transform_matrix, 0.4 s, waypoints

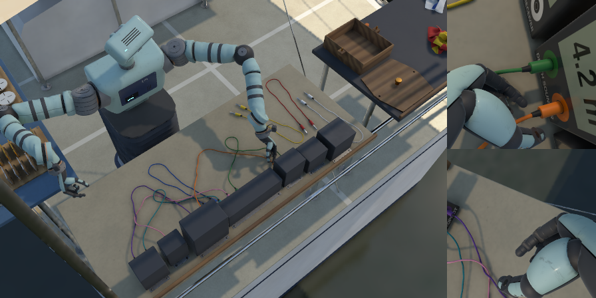R 438 -422 219, 56 66 -50, 18 -68 -71, 18, tips 13 18 105, 13 61 105, 5 37 62. L 698 298 42, 71 -54 -45, 0 -64 77, 19, tips 12 -18 104, 13 -61 105, 6 -37 62. Base. Camera 1367 -400 1628, -45 30 -84, 60 80 -3
right matrix: 0.810 0.180 0.559 0.438 -0.307 -0.681 0.664 -0.422 0.500 -0.709 -0.497 0.219; gripper: 0.018; thumb: 0.013 0.018 0.105; index: 0.013 0.061 0.105; middle: 0.005 0.037 0.062
left matrix: 0.705 0.004 0.709 0.698 0.548 -0.638 -0.541 0.298 0.451 0.770 -0.452 0.042; gripper: 0.019; thumb: 0.012 -0.018 0.104; index: 0.013 -0.061 0.105; middle: 0.006 -0.037 0.062
base: 0.000 0.000 0.000

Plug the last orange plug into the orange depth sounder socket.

right matrix: 0.812 0.174 0.557 0.438 -0.309 -0.680 0.664 -0.422 0.494 -0.712 -0.499 0.219; middle: 0.005 0.037 0.063
left matrix: 0.703 0.006 0.711 0.661 0.550 -0.637 -0.540 0.314 0.450 0.771 -0.451 0.080; gripper: 0.020; thumb: 0.012 -0.017 0.105
base: 0.000 0.000 -0.001
